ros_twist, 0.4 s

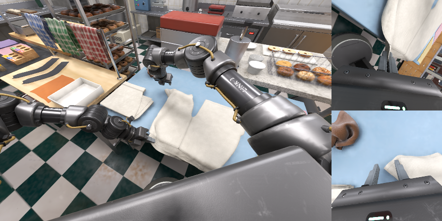R 738 -182 922, 44 -36 -82, -56 -82 6, 43. L 365 -7 865, -12 -65 -75, -24 -71 66, 3. Base. Head -14 52. Camera 123 -19 1412, 60 -15 -78, -25 -97 0

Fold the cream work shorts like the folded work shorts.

right_twist: {linear: {x: 0.003, y: 0.000, z: -0.076}, angular: {x: 0.00, y: 0.01, z: -0.03}}
right_gripper: {position: 0.043}
left_twist: {linear: {x: 0.000, y: 0.000, z: 0.000}, angular: {x: 0.00, y: 0.00, z: 0.00}}
left_gripper: {position: 0.000}
cmd_vel: {linear: {x: 0.000, y: 0.000}, angular: {z: 0.000}}
head: {pan: 0.00, tilt: 0.00}
